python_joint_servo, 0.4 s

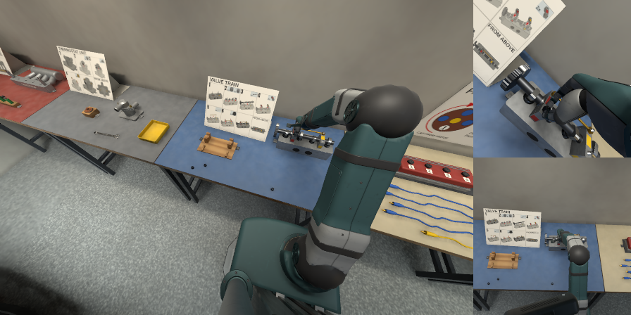R joints -2 33 107 4 0, 645 35 137, 0 0 -100, 100 4 0, 1, tips 14 35 125, 16 58 125, 6 44 70. Torso joints 702. Base. Camera 7 191 780, 52 14 -84, 26 -97 0
arm.servo_j([-0.034, 0.569, 1.867, 0.062, -0.003])
arm.gripper.move(0.001)
arm.move_thumb(0.014, 0.035, 0.125)
arm.move_index(0.016, 0.058, 0.125)
arm.move_middle(0.006, 0.044, 0.070)
torso.move(0.702)
base.move(0.000, 0.000, 0.000)

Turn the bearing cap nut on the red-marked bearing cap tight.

arm.servo_j([-0.033, 0.570, 1.867, 0.062, -0.004])
arm.gripper.move(0.008)
arm.move_thumb(0.016, 0.030, 0.124)
arm.move_index(0.016, 0.063, 0.125)
arm.move_middle(0.006, 0.044, 0.069)
